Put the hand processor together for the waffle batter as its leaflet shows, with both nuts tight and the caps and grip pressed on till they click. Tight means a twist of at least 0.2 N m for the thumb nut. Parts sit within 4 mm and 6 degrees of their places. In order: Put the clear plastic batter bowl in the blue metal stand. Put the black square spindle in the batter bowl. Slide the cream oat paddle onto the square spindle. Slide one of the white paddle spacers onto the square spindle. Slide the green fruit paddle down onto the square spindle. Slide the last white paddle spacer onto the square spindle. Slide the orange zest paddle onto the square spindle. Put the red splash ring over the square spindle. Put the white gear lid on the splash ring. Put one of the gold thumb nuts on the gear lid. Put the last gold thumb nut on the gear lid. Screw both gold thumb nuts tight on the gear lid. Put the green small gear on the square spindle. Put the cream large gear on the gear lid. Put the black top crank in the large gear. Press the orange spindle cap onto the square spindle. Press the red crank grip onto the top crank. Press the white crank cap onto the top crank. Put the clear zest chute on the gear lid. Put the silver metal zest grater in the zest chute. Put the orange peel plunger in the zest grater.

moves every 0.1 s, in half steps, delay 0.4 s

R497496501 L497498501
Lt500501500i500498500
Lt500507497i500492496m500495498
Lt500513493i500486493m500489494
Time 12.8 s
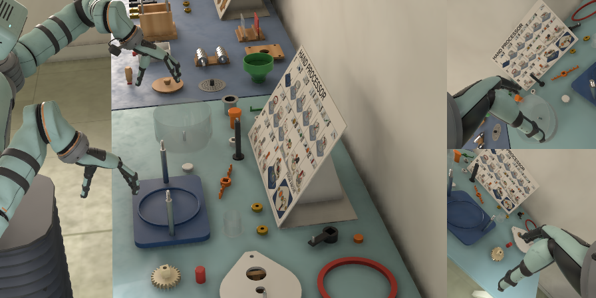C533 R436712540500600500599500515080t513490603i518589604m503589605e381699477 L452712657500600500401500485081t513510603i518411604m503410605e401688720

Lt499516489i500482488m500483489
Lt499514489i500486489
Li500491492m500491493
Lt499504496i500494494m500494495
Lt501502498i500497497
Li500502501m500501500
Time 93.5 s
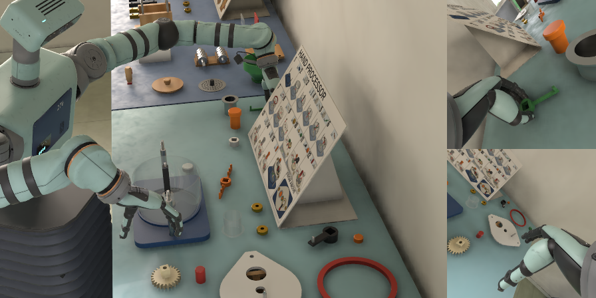C533 R459714510500600500599500511080t513490603i518589604m503589605e364686499 L528768718500600500462500593022t513479604i520445605m506445606e450717740

L492426494498500499500i499505499
L483412486
L462404470499500502500t501489498
Re506502499 L440402450496500502500t501487497m500507498e460430524
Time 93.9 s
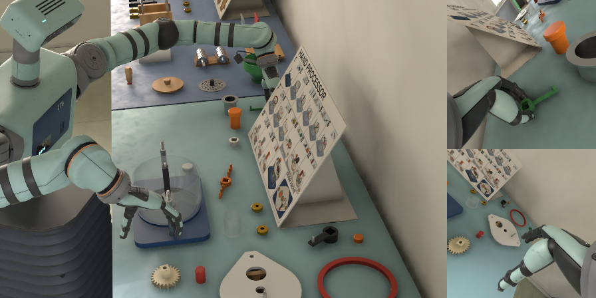C533 R459714510500600500599500511080t513490603i518589604m503589605e364686499 L528767718500600500462500593022t513479604i520444605m506445605e450716740

L424412434495500504500
L416426424495500504500i500506499
L413440415495500504500i500506498m500507497
L413450407495500504500
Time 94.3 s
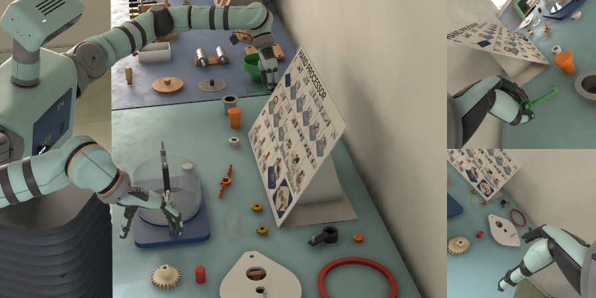C533 R459714510500600500599500511080t513490603i518589604m503589605e364686499 L523746712500600499462500592022t513479605i520445605m505445605e442702745

L416458402494500506500
L416464400492502504500
L418468396493502503500
L419474395494500506500
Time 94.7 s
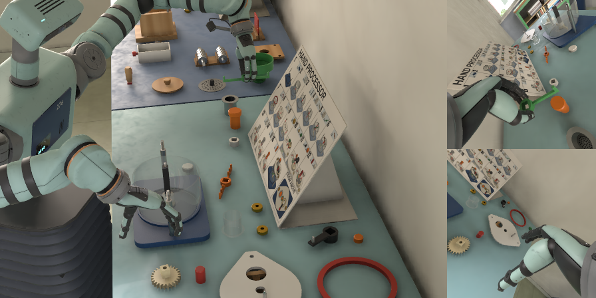C533 R459714510500600500599500511080t513490603i518589604m503589605e365686499 L505731695498600497461502592021t513479605i520445605m505445606e431686748

L424478391494500506500
L428482389493502503500e578566480
L431484384493502503500
L435488381492500504500
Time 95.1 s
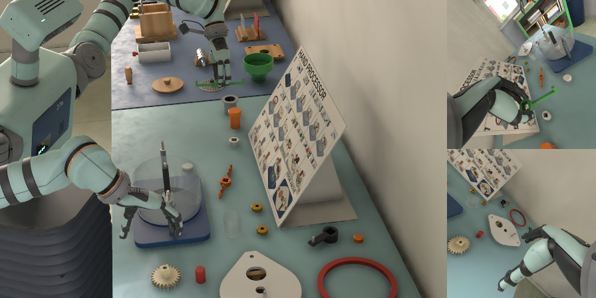C533 R459714510500600500599500511080t513490603i518589604m503589605e365686499 L487724672496600495462503592021t513479605i521445605m505445605e430684747

L440492378492500504500
L444496375
L451500373493502503500
L460506374492500504500
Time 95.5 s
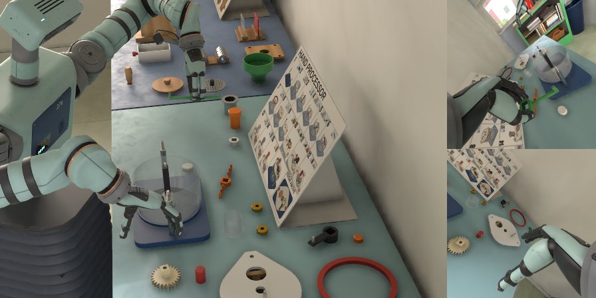C533 R459714510500600500599500511080t513490603i518589604m503589605e365686499 L472721647493599491462505592021t513479605i521445605m505445605e450697739

L471514382492500504500
L483522397493500503500
L494528431493500503500
L500528461
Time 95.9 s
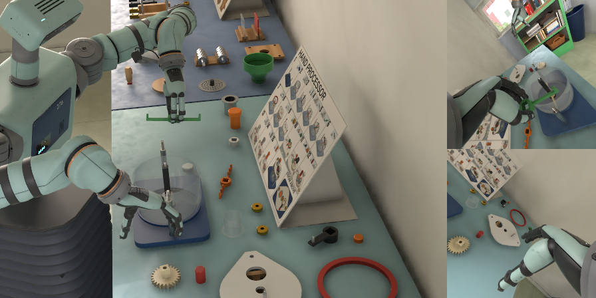C533 R459714510500600500599500511080t513490603i518589604m503589605e364686499 L462721623491599488462507592021t513479605i521445605m505445605e466700720

L501518484
Lt500489497i499504499m500506498
Lt500491498i499503500m500505499
L497496501498500499500i499503499
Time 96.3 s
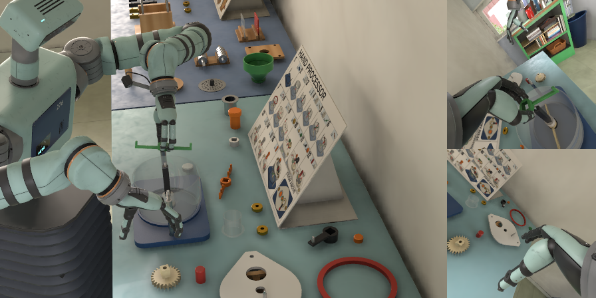C533 R459714509500600500599500511080t513490603i518589604m503589605e364686499 L458726600487598485461509592021t513479605i521445605m505445605e475704698

Lm500505498
hold
L499498504
hold
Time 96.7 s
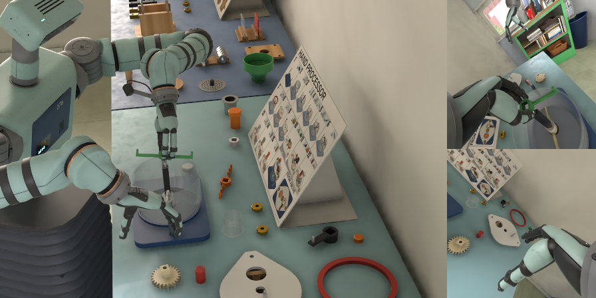C533 R459714510500600500599500511080t513490603i518589604m503589605e364686499 L459728598487598484461510592022t513479605i520445605m505444606e475707696

L498502506500504500500
L498510511499508502500
L499516512499508502500
L500516510
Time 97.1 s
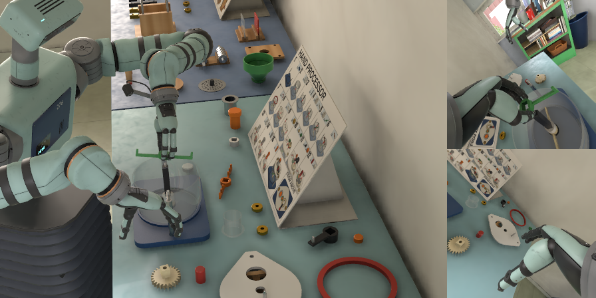C533 R459714510500600500599500511080t513490603i518589604m503589605e364686499 L459729598488598484461511592022t513479605i520445605m505444606e475707696

L500512507
L499508504
L497504501
L494504498
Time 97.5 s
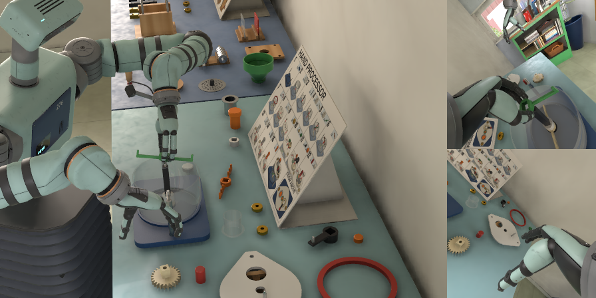C533 R459714510500600500599500511080t513490603i518589604m503589605e364686499 L459731600486598484465511593022t513479605i520445605m505444606e475710699

L493502496t501489497i499504499m500506498
L493502496t501488497i499505499
L495502497504500498500t501487497
L495502497511500491500m500506498
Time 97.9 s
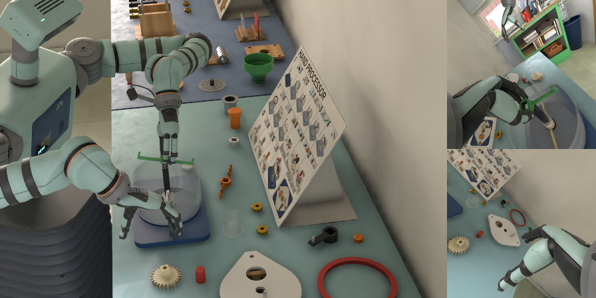C533 R459714510500600500599500511080t513490603i518589604m503589605e364686499 L459733600486598484465511593022t513479605i520445605m505445605e475711699

L493504496516500487500
L492504497518500488500
L494506498517500490500
L497510501513502492500
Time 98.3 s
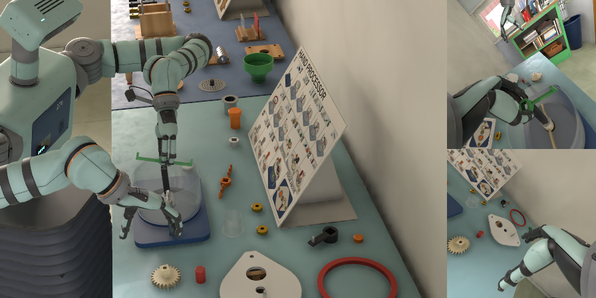C533 R459714510500600500599500511080t513490603i518589604m503589605e364686499 L458733599488598486466509593021t513479604i520445605m505445605e475709696

L497510501509500494500
hold
hold
Lt500491498i499503499m500504499
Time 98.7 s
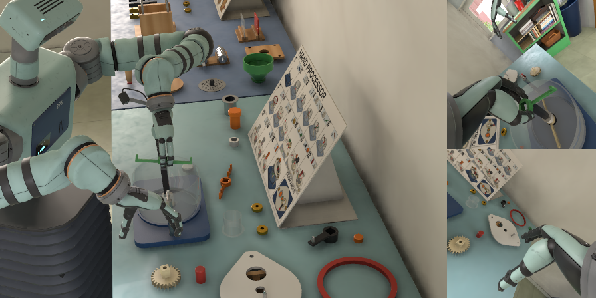C533 R459714510500600500599500511080t513490603i518589604m503589605e364686499 L458734598497600497466501594021t512480605i520446605m505445605e476703690

hold
L498496503
Lm500505499
L498498506
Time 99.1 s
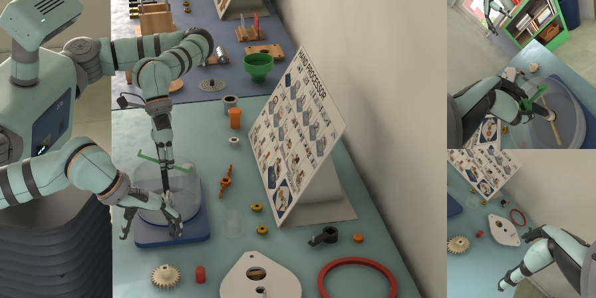C533 R459714510500600500599500511080t513490603i518589604m503589605e364686499 L458735598499600500466499594021t513479605i520445605m505445605e476703689

hold
hold
hold
L498484503498500496500e500502500
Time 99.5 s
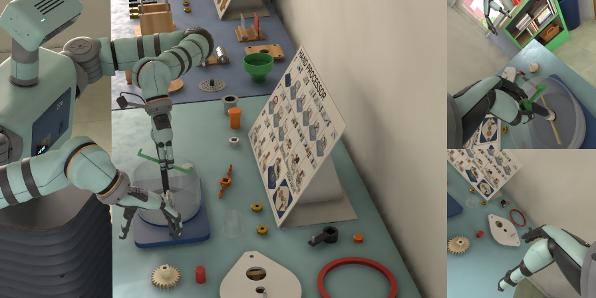C533 R459714510500600500599500511080t513490603i518589604m503589605e364686499 L458735598499600500466499594022t512479605i520445605m505444606e476703690

L495472504494500494500
L494474506489498488500
L494482506486496481500
L494486506486496481500
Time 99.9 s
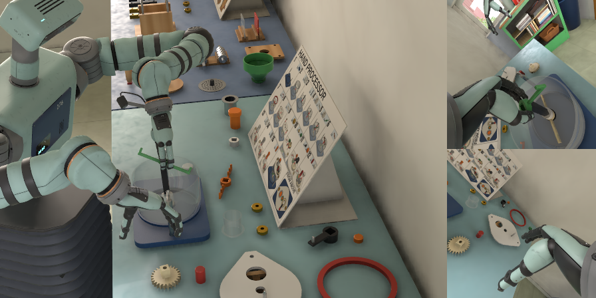C533 R459714510500600500599500511080t513490603i518589604m503589605e364686499 L458735599499600500466500594022t512479605i520445605m505444606e476703690

L495488504488496482500
hold
L498496503
hold
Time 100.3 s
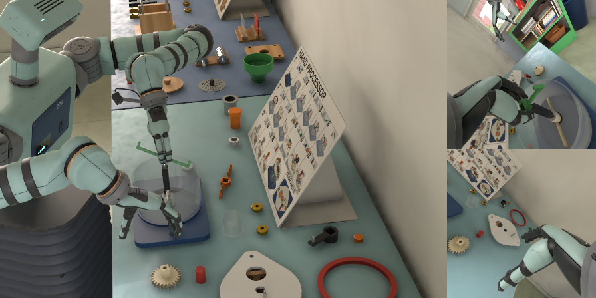C533 R459714510500600500599500511080t513490603i518589604m503589605e364686499 L457730599510599492465511593022t512479605i520445605m505444606e476702691

hold
L497504501498508499500
L498512499498516499500
L499512497500518500500
L498512499500514500500
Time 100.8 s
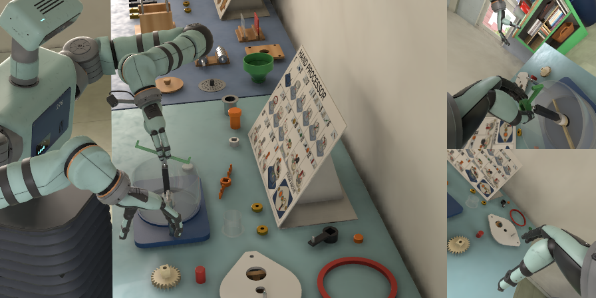C533 R459714510500600500599500511080t513490603i518589604m503589605e364686499 L457729599516598488464517592022t512479604i520445605m505444606e476701691

L496512502500508500500
L495512504
L495510504
L498506503
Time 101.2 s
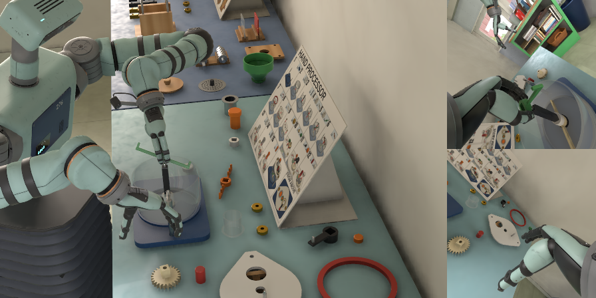C533 R459714510500600500599500511080t513490603i518589604m503589605e364686499 L457732598515598487473517595022t512479604i520445605m505444606e476705693

L502504501
L504502498t501490498m500506498
L504500498t501488497i499504499m500507498
L504500498t501487497i499505499
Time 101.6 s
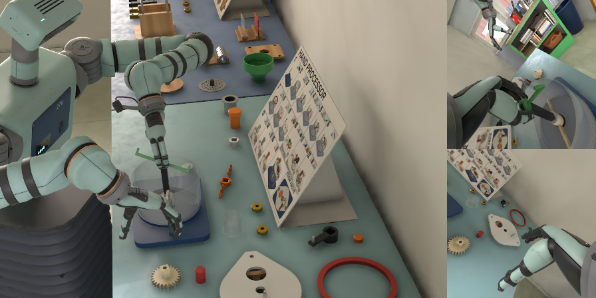C533 R459714510500600500599500511080t513490603i518589604m503589605e364686499 L456735599515598486477517596022t512479604i520445605m505444606e476709693

L504500498506500506500
L502502497512500515500m500507498
L502502497512500518500
L501504498513500516500
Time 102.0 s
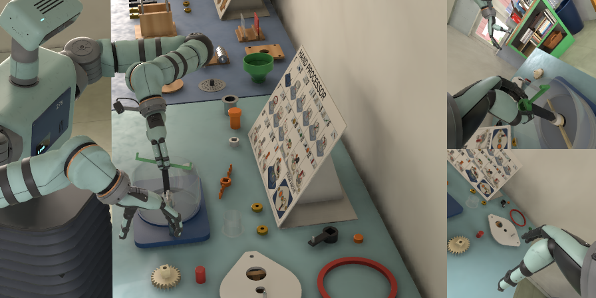C533 R459714510500600500599500511080t513490603i518589604m503589605e364686499 L457735598515598486477517596022t512479604i520445605m505445605e476709693

L500506500510500514500
L499508502508500510500
hold
L498500503501500503500t501491497i500504499m500505498
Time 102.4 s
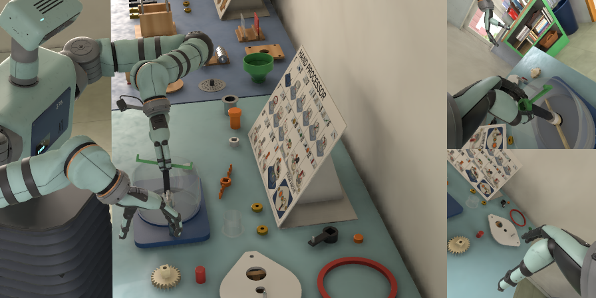C533 R459714510500600500599500511080t513490603i518589604m503589605e364686499 L458735597505600494475507597021t512479604i519445605m505445605e476706691

Lt501495499
Lt500494498m499506498
L501500503500498500500t500494499i500501500m499504499
L501512503502490501500t499495499
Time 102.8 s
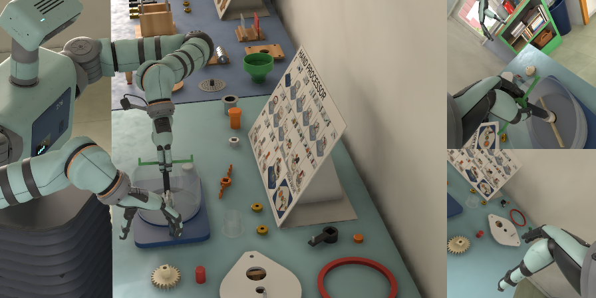C533 R459714510500600500599500511080t513490603i518589604m503589605e364686499 L458737597499600499475501597011t513472603i519449604m505448604e476706690

L501524503502482504500t499496499
L502534504497486515500t500497499i500500501
L506538506492494526500i500501500m500503500
L506538506488498533500t500498500
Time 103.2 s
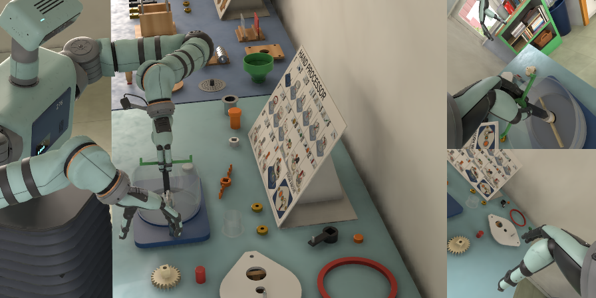C533 R459714510500600500599500511080t513490603i518589604m503589605e364686499 L458737597499600498475501597010t513472603i519450604m505448604e476706690

L506538506488500533500
L504538505489500527500
L501534503492500519500
L499528502495500511500m501501499
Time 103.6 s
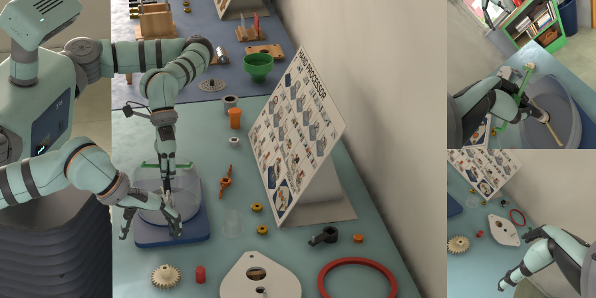C533 R459714510500600500599500511080t513490603i518589604m503589605e364686499 L458745598485599495466499594010t513472603i519449605m505449605e475715694

L498520503
L498516503m500501500
L499514502t500498499e497520498
L501508503
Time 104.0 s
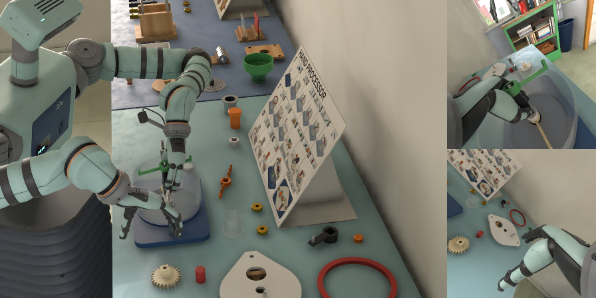C533 R459714510500600500599500511080t513490603i518589604m503589605e364686499 L458752598467594488466500594011t513473604i520449605m505450605e473724698

Lt500497499m500502500
hold
hold
L498498503
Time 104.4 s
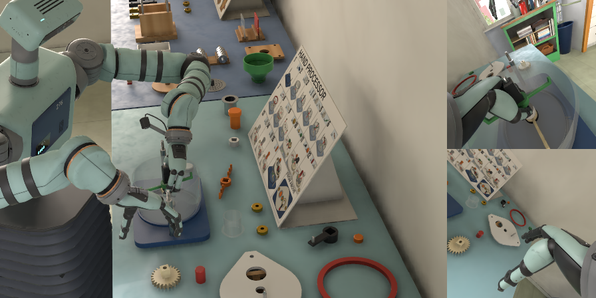C533 R458714510500600500599500511080t513490603i518589604m503589605e364686499 L458755598467593487466501594011t513473604i520449605m505450604e473727698

L498492503500500500500
L498492503
Lt500498500m500501501
Lm500501500
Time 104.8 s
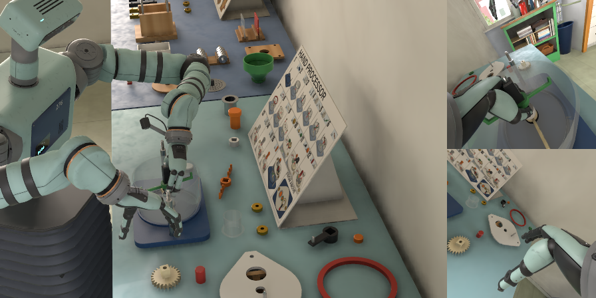C533 R458714510500600500599500511080t513490603i518589604m503589605e364686499 L458755598467593487466501594011t513473604i519449605m506450604e473727698

hold
hold
L499496502502500497500
L497496501503502492500
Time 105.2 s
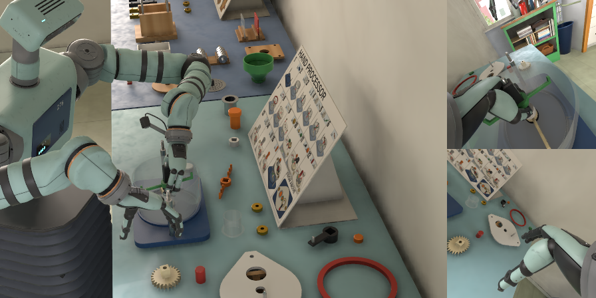C533 R459714510500600500599500511080t513490603i518589604m503589605e364686499 L458755598467593487466501594011t512473604i520449605m506449605e473726698

L497496501503502492500
L499498502503502492500
L499498502503504492500
L498496503504504493500
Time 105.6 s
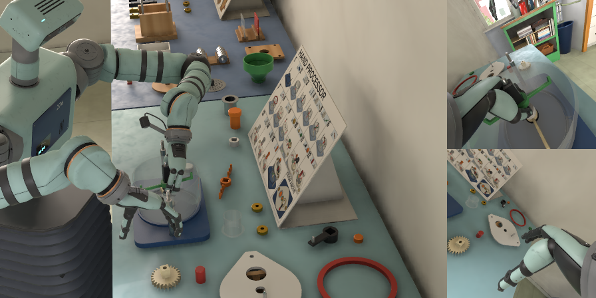C533 R459714510500600500599500511080t513490603i518589604m503589605e364686499 L458754598468594488467500594011t512473604i520449605m506449605e473725697

L499496502504502493500
L497498501503502492500
L496498502503502492500
L499498502503502492500
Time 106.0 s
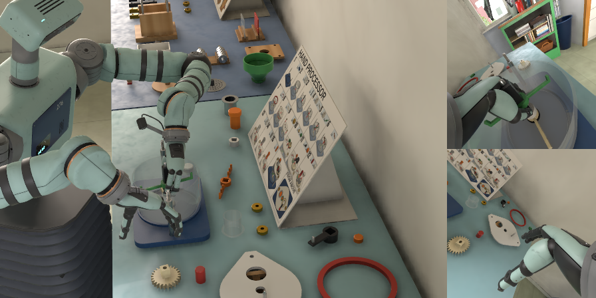C533 R459714510500600500599500511080t513490603i518589604m503589605e364686499 L458755598474596492469500595011t513473604i520449605m506449605e474724696

L499498502504502491500
L499498502504504491500
L499498502503504492500
L499498502503502492500
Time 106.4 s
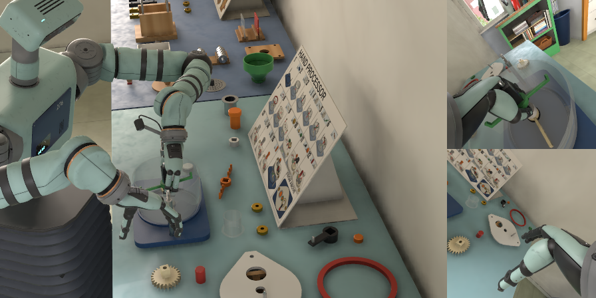C533 R459714510500600500599500511080t513490603i518589604m503589605e364686499 L458755598479598495470499595012t513473604i520449605m506449605e474722694

L496498502504502491500
L496498502504502491500
L497500501504502491500t500497499m500502499
L497500501504502491500t500496499i500503499
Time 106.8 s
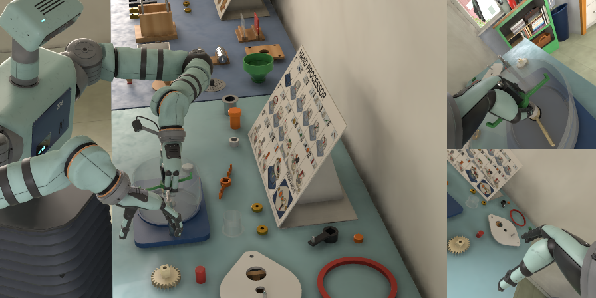C533 R459714510500600500599500511080t513490603i518589604m503589605e364686499 L458755598484599497472498596012t513474604i520449605m506449605e475721693

L496500502504504491500
L496502502504504491500t499496499
L496502502504502491500m500501500
L494504501504502491500m499502500
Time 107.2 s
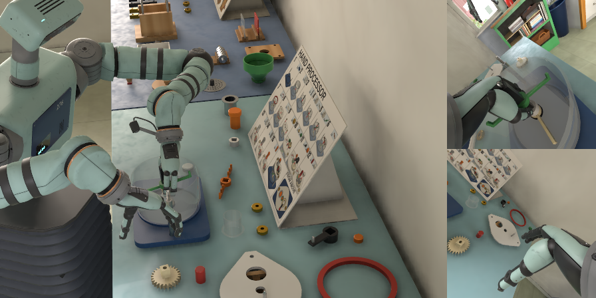C533 R459714510500600500599500511080t513490603i518589604m503589605e364686499 L459754597490600500473497596011t514473604i520449605m506450605e475719691

L496504499505502489500
hold
L496506502503498492500
L496506502502494494500
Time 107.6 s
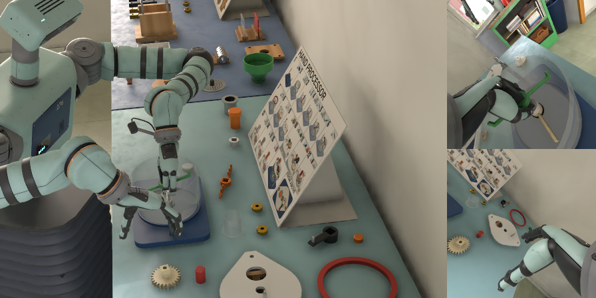C533 R459714510500600500599500511080t513490603i518589604m503589605e364686499 L459754598495600502475497597010t514473604i520449605m506451605e476718690

L496508502503492495500
L494508501502492497500
L494508501502492497500
L494508501503492495500
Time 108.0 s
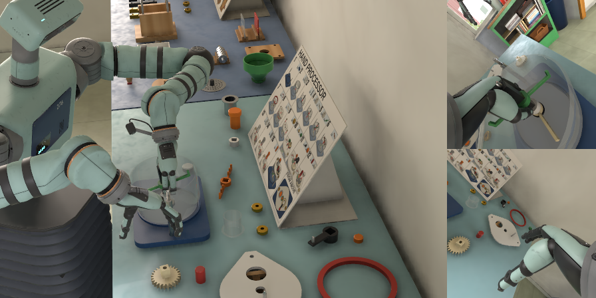C533 R459714510500600500599500511080t513490603i518589604m503589605e364686499 L459754598498600503475496597010t514473604i520449605m505452605e476717689

L494508501502492494500
L494508501502492494500
L494508501503492495500
L494508501502490497500
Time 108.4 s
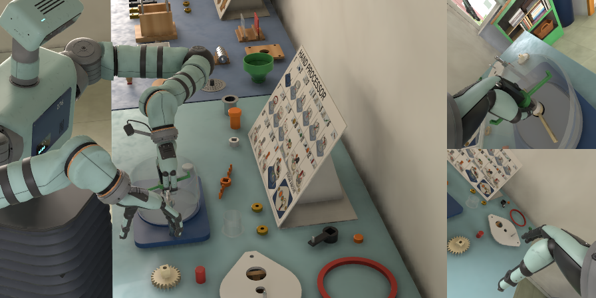C533 R459714510500600500599500511080t513490603i518589604m503589605e364686499 L459754598498600503468496595009t514473604i520449604m505452605e476717688

L494508501502490497500
L496508499503492495500
L496508499501496498500
L496508502499500502500
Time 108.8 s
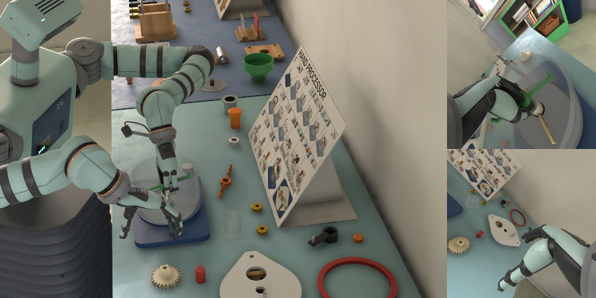C533 R459714510500600500599500511080t513490603i518589604m503589605e364686499 L459754598498600503462496592009t513473604i520449604m505452605e476716688

L496508502499502502500
L497506501498502503500
L497506501498502503500t501497500
L494504501498504503500
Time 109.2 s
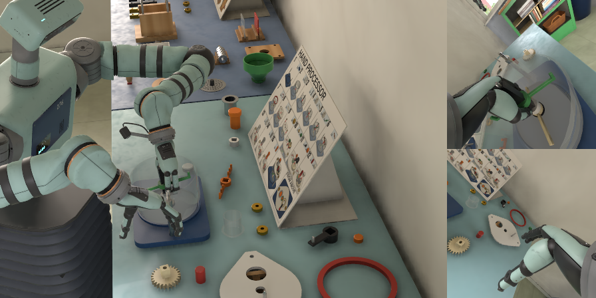C533 R459714510500600500599500511080t513490603i518589604m503589605e364686499 L459754598496600502457496590009t513473604i520450604m505452605e476716688

L494504501498504503500
L494504501497502505500t502496499i499503500m500501500
L496502502497502505500
L497502501496502507500
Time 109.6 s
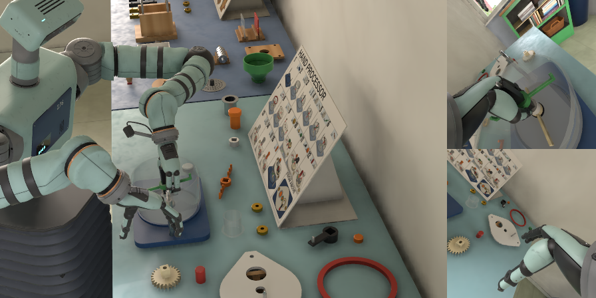C533 R459714510500600500599500511080t513490603i518589604m503589605e364686499 L459755598491600500459497591009t512473604i520450604m505452605e476718690

L497504501496502507500
L496502502496502507500t502495499
L496502502496502507500m500499500
L496502502496502507500
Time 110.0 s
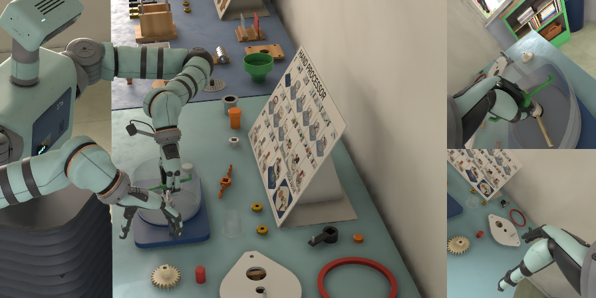C533 R459714510500600500599500511080t513490603i518589604m503589605e364686499 L459755598487599497461497592009t512473604i519450605m505453604e475720692

L496502502494502508500
L496502502496502509500
L496502502497502508500
L497502501496502507500
